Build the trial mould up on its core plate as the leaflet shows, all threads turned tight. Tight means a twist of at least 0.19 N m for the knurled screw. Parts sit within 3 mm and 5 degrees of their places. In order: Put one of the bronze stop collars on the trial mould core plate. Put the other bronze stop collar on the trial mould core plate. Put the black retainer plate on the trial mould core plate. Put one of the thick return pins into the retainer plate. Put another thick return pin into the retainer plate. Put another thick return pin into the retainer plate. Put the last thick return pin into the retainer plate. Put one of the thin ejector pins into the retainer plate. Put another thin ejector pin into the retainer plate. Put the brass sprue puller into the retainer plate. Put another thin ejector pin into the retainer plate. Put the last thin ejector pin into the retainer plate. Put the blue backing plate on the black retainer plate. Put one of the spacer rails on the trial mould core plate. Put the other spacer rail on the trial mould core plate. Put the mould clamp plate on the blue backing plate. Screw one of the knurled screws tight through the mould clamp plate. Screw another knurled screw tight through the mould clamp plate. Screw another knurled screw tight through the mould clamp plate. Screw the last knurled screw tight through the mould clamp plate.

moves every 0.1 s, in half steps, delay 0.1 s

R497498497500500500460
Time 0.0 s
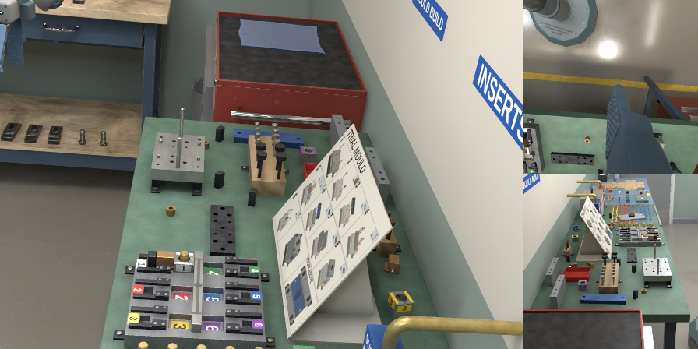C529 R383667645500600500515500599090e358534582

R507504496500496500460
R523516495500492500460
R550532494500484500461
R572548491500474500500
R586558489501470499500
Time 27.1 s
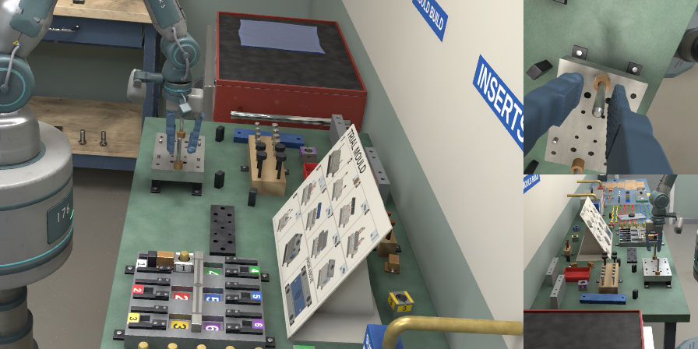C529 R469715662500600501400500495030e421571640

R504432487
R509460483
R516496471
R525526454500500503500
R534546440
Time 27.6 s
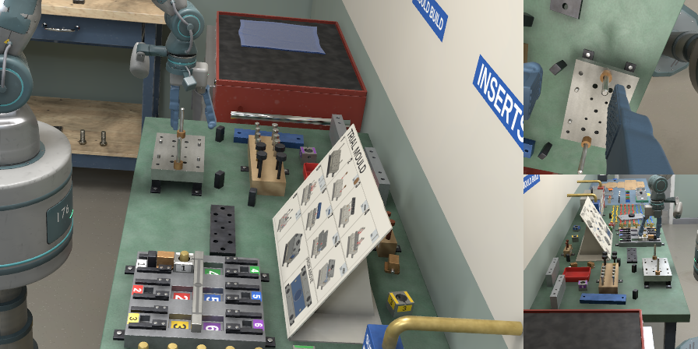C529 R472701658500600501400500495069e411566635

R541554430499500501500
R541556424497500503500
R541556424
R542556426499498501500
R541556424500498503500
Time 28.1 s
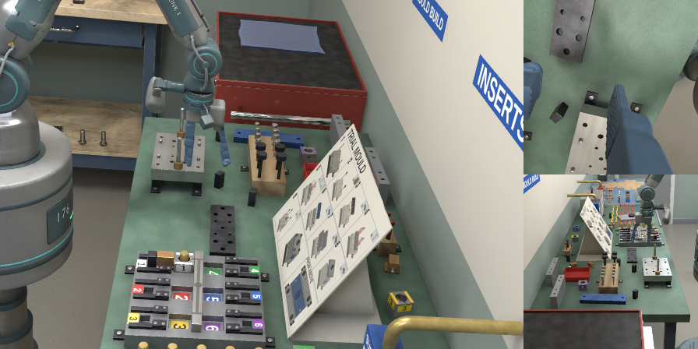C529 R484717638496600500400496495069e433576629

R542556426499500501500
R539556429499500501500
R531550443
R522542459497500500500
R510528479
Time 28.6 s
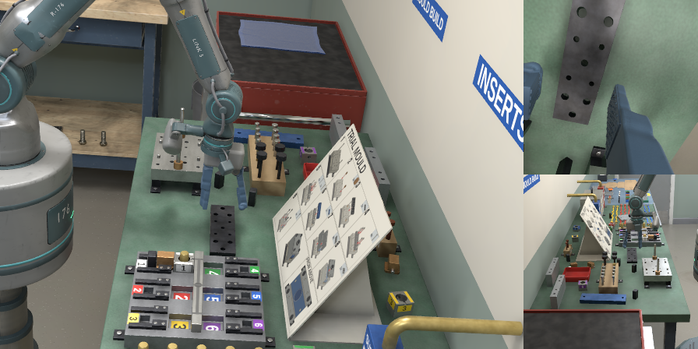C529 R493731621493600501400493494069e447585622

R504516493499500499500
hold
hold
hold
hold
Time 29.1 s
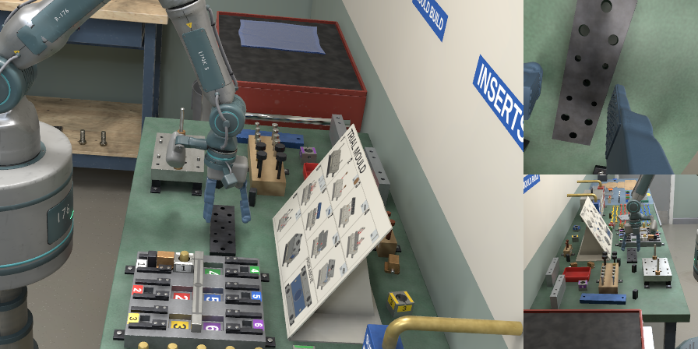C529 R495736618493600500400493494069e450589620

hold
R499498501
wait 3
R496514499500502500500
R493530498
R496534499500502500500
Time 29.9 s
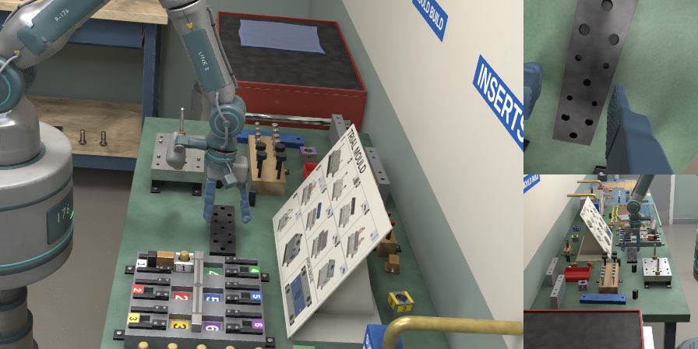C529 R495737618493600500400493495069e451589621

R500528500
R500518500
R500508500
hold
hold
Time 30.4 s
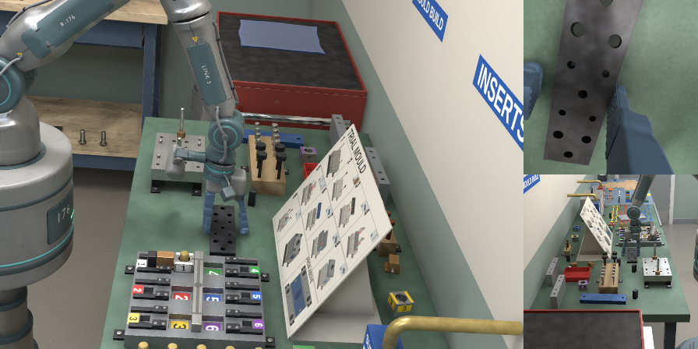C529 R495744618493600500400493496069e456594620

R499498499500500500460
R499498499500500500460
R497498500500500500460
hold
R497498500500500500460
R497498500500500500490
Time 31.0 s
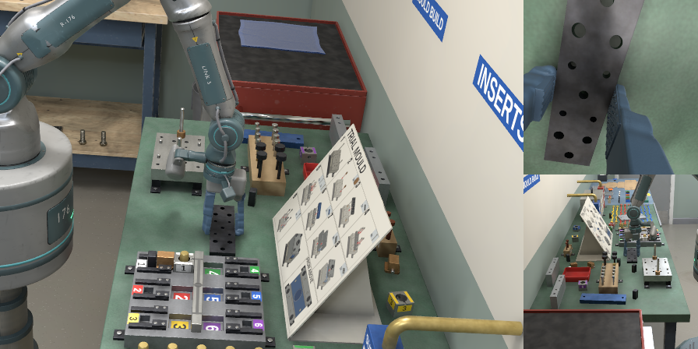C529 R495744618493600500400493496056e456594620

R497498500500500500490
R497498500500500500490
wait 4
R496480501
R494460508
R490432532
R479410556
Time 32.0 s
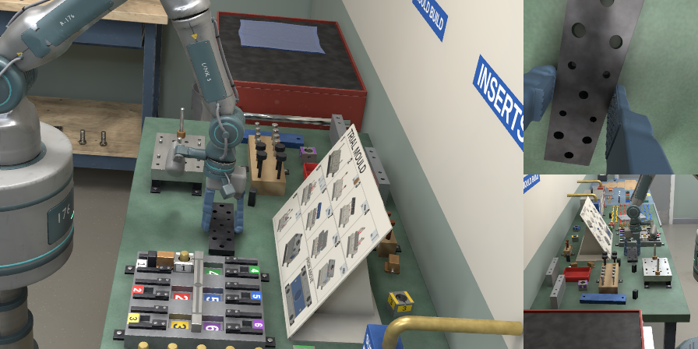C529 R494741619492600500400492496056e454592621

R470410576
R467420584
R466428588
R466430588
R464432590
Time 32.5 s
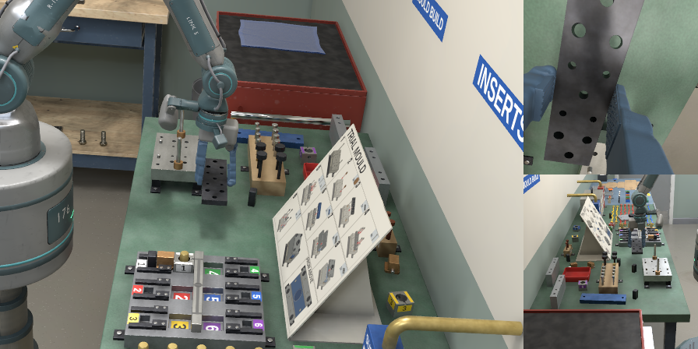C529 R487721639492600499400492496056e437578631

R466434591
R464436593
R466442591
R467458581
R473476567
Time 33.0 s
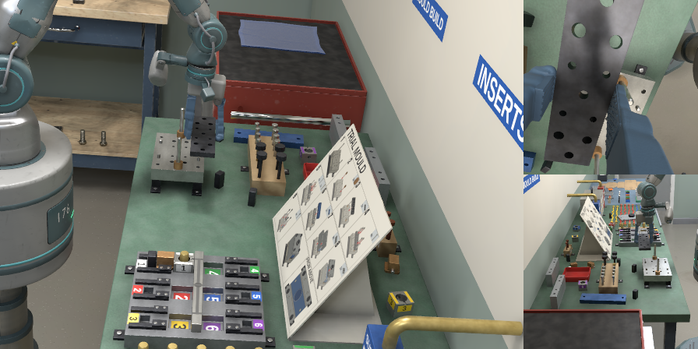C529 R478706663492600499400492496056e422571640

R487492541
R495502515
R500502503
hold
hold
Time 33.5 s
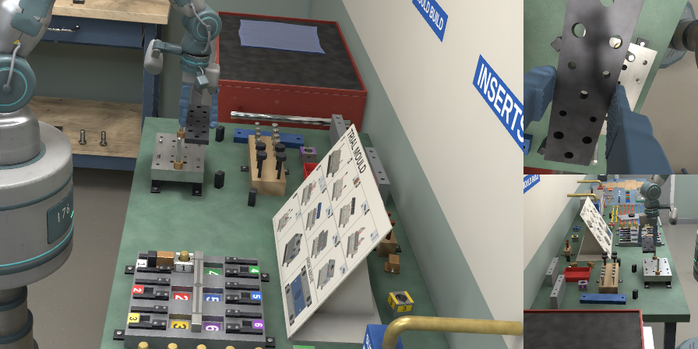C529 R475706673492600499400492496056e421571644

hold
R483492511501500496500
R467492523
R456492535
R453494537
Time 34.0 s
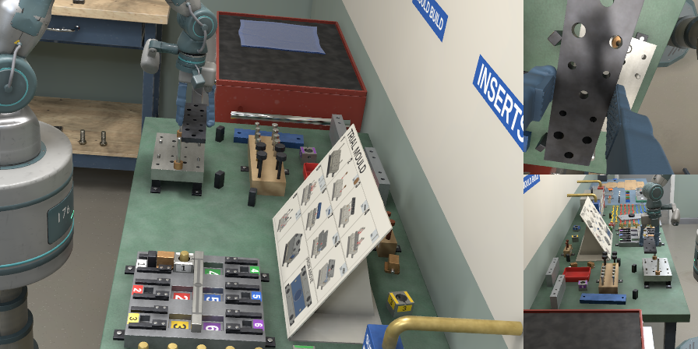C529 R471705676493600500400493496056e418570644

R464498529501498499500
R479500515
R490504504
R497508500
R499508499
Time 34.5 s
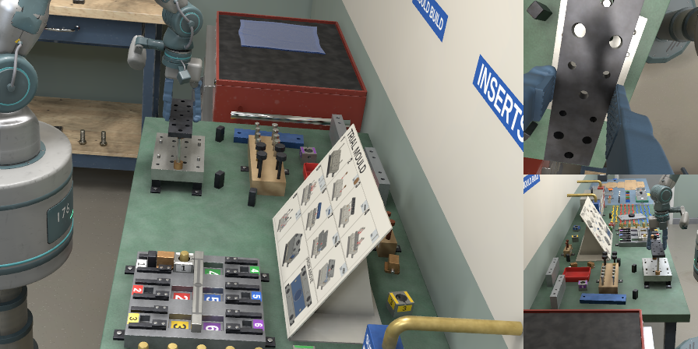C529 R464708683493600500400493495056e417571648

R499504499
hold
hold
R499492499
hold
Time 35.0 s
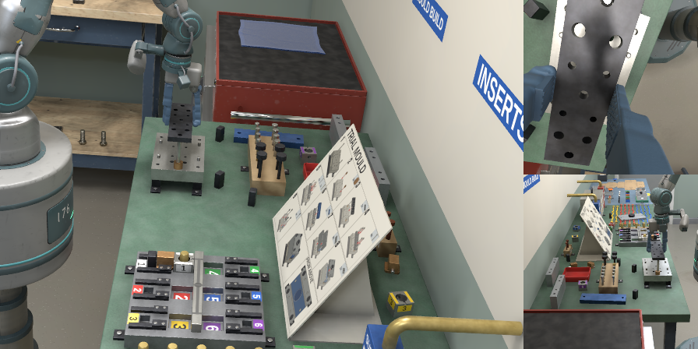C529 R464710683493600500400493495056e418571648

R499494499
R499506499
R497520497
R499534499
R499540499
R497538500
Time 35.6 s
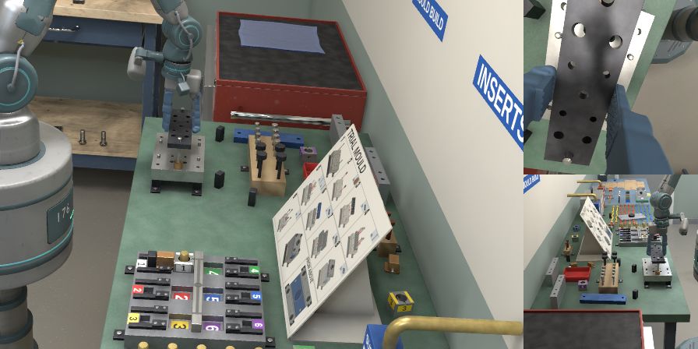C529 R464716683493600500400493495056e421574651

R499530499
R499520499
R497514497500500500510
R497504497500500500509
hold
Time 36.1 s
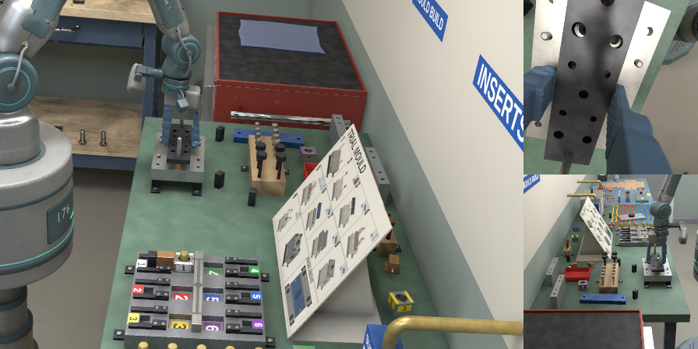C529 R464725683492600500400492495056e427578655

hold
hold
R496498499
R494496500
hold
hold
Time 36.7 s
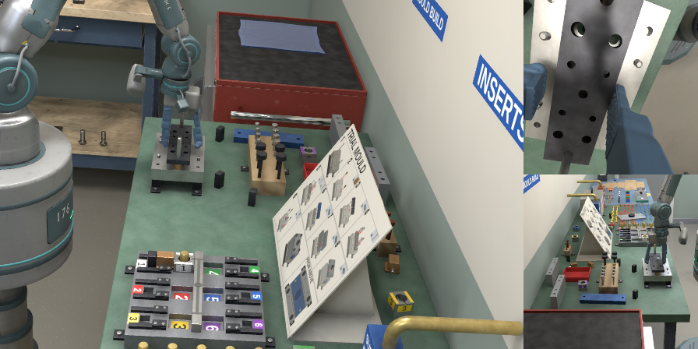C529 R464725683493600500400493495065e427578655

R497498497
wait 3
R497498497
hold
R497496497
hold
hold
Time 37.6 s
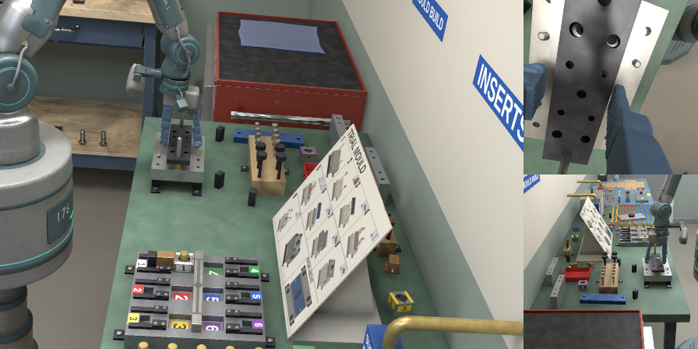C529 R463725682493600500400493495065e427578655

hold
R499482499
R501468499
R520460506
R545460515500500497460
R573470527
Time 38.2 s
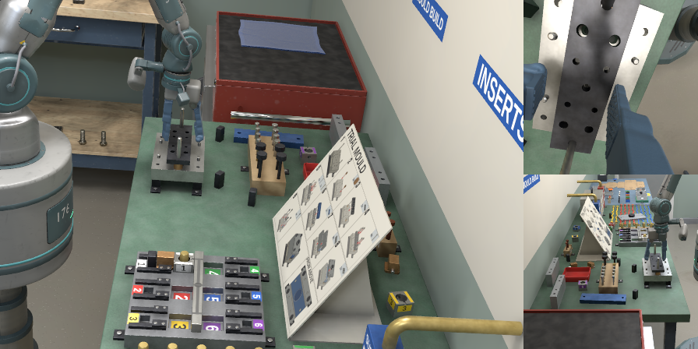C529 R465719683493600500400493495065e424576653

R587480533500500497500
R596490536500500497500
R596494536501500496500
R594498534500500494500
R594498534
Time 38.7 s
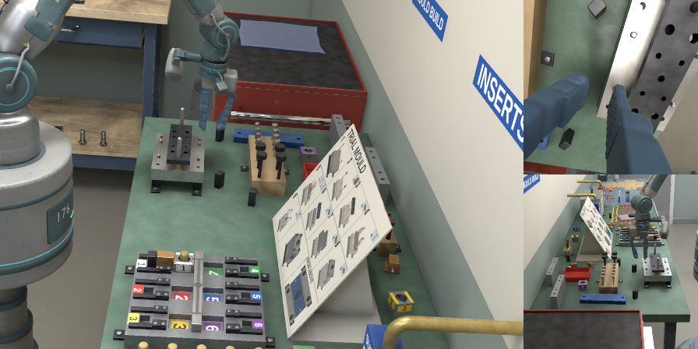C529 R489715692495600500400495495025e434583656

R596500536501500496500
R596504536501500496500
R594506534500500494500
R590506533
R574508528501500496500
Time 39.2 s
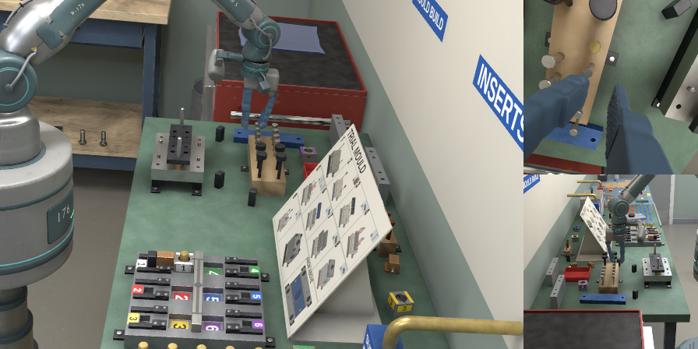C529 R515717702497600500400497495025e448597662

R558508522501500496500
R534508512
R515506505
hold
hold
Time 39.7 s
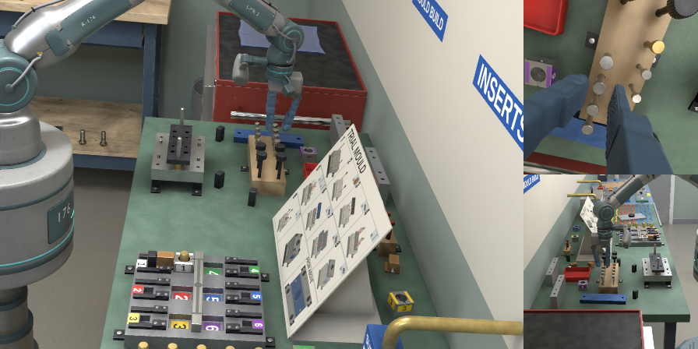C529 R529720707499600500400499495025e455609666

hold
R499514499
R501530499501502499500
R501534499
R501526499
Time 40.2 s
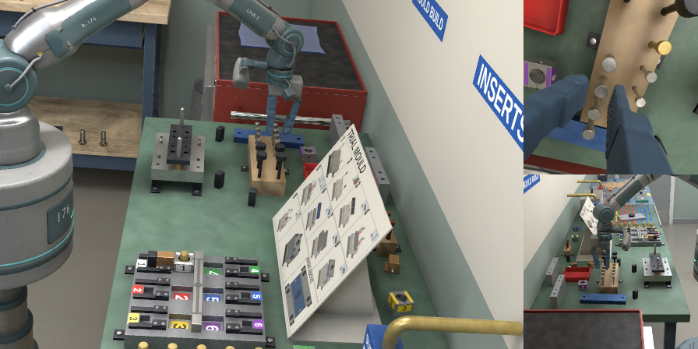C529 R529724707500600500400500496025e457612666

R500516497
R497508497
hold
hold
R499496499500500500475
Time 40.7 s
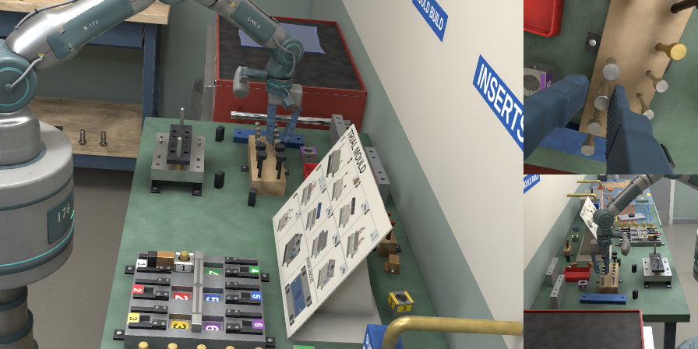C529 R530728707500600500400500496025e458613667

hold
hold
hold
hold
hold
R499478499
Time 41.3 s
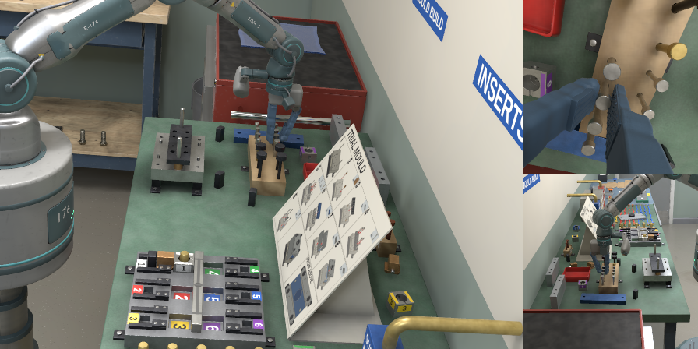C529 R530728707500600500400500496014e458613667

R496456499
R493426496
R483406488
R461404474
R437420458
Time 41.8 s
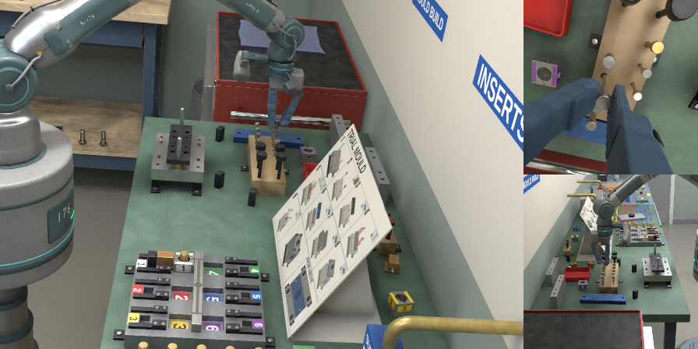C529 R529714706500600501400500496014e454605664

R420444446
R412464440
R408482436
R405492433
R404498435
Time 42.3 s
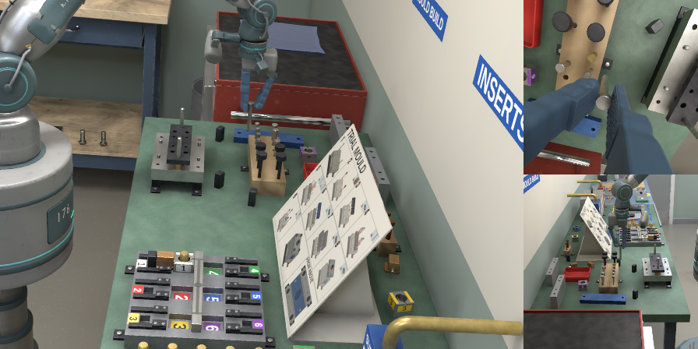C529 R509701692501600501400501496014e437584654

R404502435
R404504435
R408506436
R419508445
R436510456
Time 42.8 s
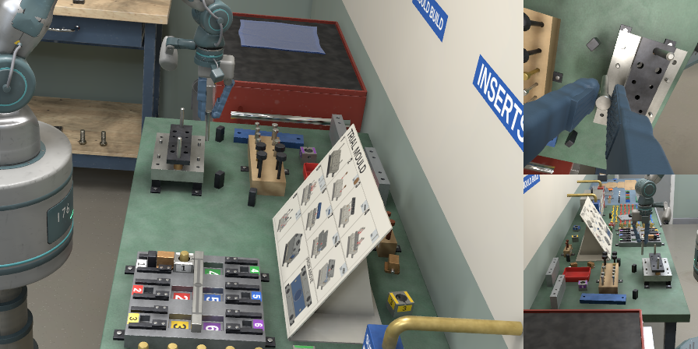C529 R483702675501600501400501496014e421571643

R459510472
R480508485
R492504494
hold
hold
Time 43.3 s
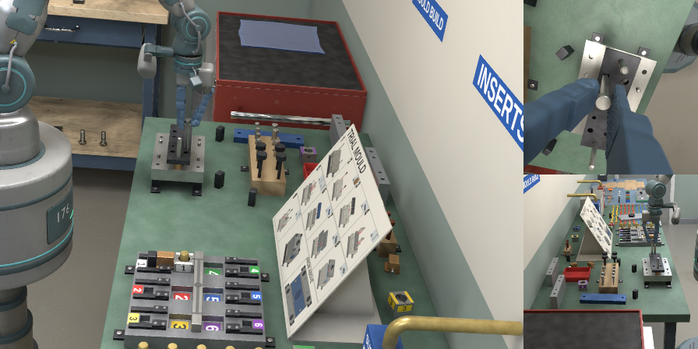C529 R474705669500600500400500496014e416569641

hold
R499502499
R499508499
R499510499
R496510499
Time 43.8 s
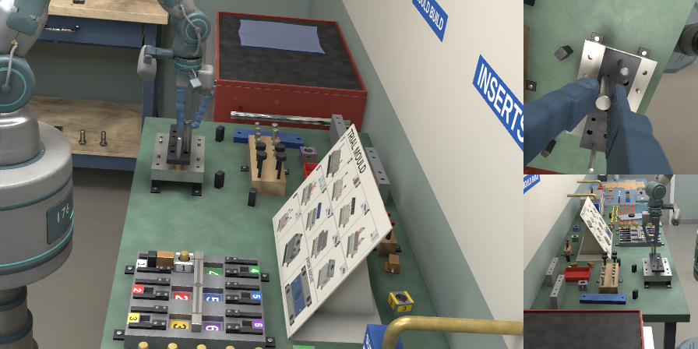C529 R474706669500600500400500496014e417569641

R496508499
R499506499
R499502499
hold
hold
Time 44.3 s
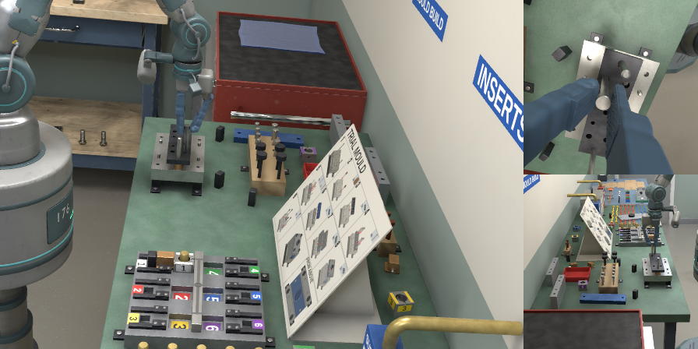C529 R474708669500600500400500496014e419570642

R499516499
R499536499
R500550500
R500550500
R499536499
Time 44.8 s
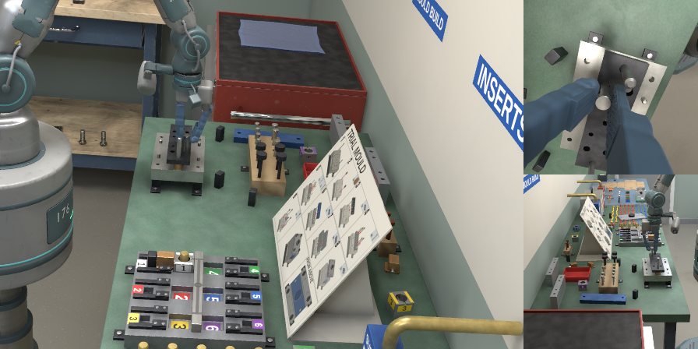C529 R474717669499600500400499496014e424573644

R499520499500498497510
hold
hold
hold
hold
hold
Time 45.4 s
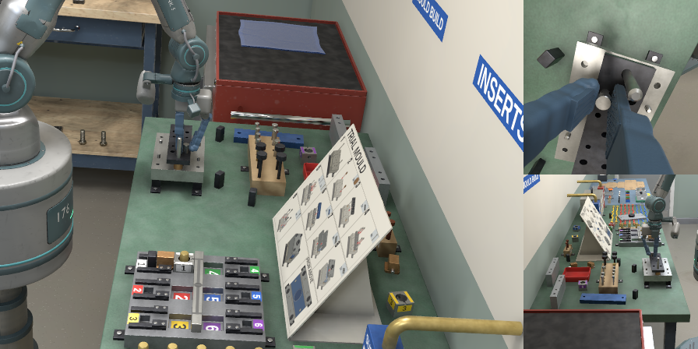C529 R474721669500600500400500495014e428576647

R497498497
hold
hold
R496496499
hold
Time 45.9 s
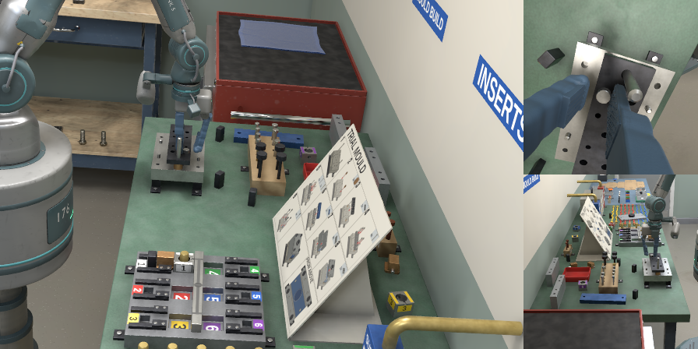C529 R474721669500600500400500495025e428575647

R496496499
hold
hold
R497482500
R503468506
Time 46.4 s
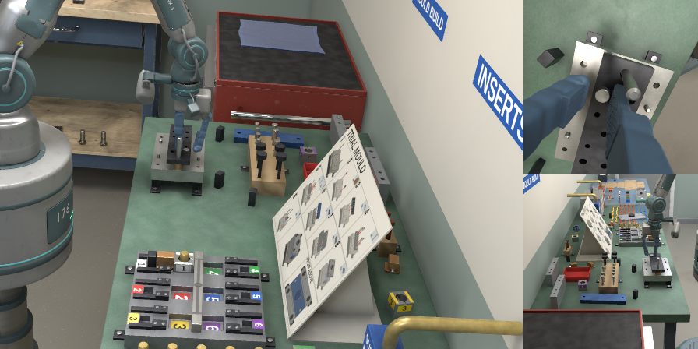C529 R474721669500600500400500495025e427575646

R525464526
R550468549
R567480566
R572488572
R574496573
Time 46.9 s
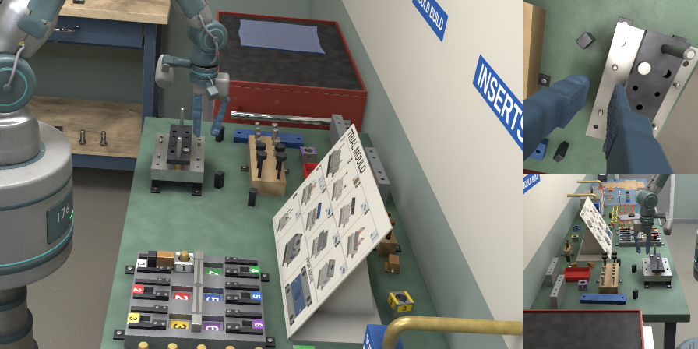C529 R485714681500600500400500495025e428576649

R575498575
R575502575
R575504575
R575506575
R575506575
